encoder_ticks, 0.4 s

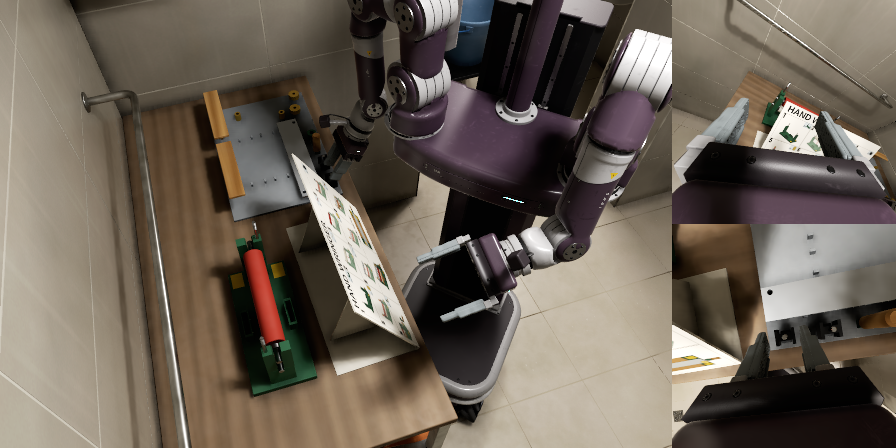R joints 117 1 93 96 122 33 -18, 70 -394 74, 34 -34 -87, -70 -71 0, 43. L joints -3 -1 50 115 -51 -61 -146, 445 16 344, 63 -71 -32, -63 -70 34, 94. Torso joints 807. Base. Camera 942 119 1170, -52 -31 -80, -47 88 -3
3383,2057,3111,3137,3441,2427,1846,43,2011,2037,2615,3361,1471,1358,383,94,807,0,0,2048

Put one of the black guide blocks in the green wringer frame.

3346,2167,3111,3061,3513,2453,1803,43,2011,2049,2591,3377,1474,1355,379,94,805,0,0,2048
